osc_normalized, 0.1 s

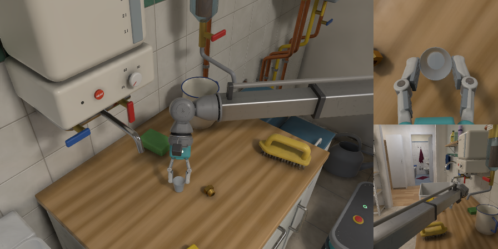R 655 826 900, -34 45 -83, 79 61 1, 34. Camera 246 1290 1613, 49 -59 -64, -76 -65 1

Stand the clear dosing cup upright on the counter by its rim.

[-0.003, 0.003, 0.002, -0.014, 0.008, -0.006, 0.09]
